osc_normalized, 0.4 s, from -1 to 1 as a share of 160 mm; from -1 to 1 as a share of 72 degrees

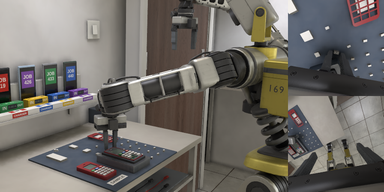R 401 -44 392, 0 0 -100, 0 -100 0, 110. L 435 315 29, 0 0 -100, -35 -94 0, 21. Base. Camera -486 1020 466, 71 -67 -20, -68 -73 2

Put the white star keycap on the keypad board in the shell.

[0.000, 0.000, 0.000, 0.000, 0.000, 0.000, -1.00, 0.000, -0.001, -0.042, 0.000, 0.000, 0.000, 0.62, 0.000, 0.000, 0.000]
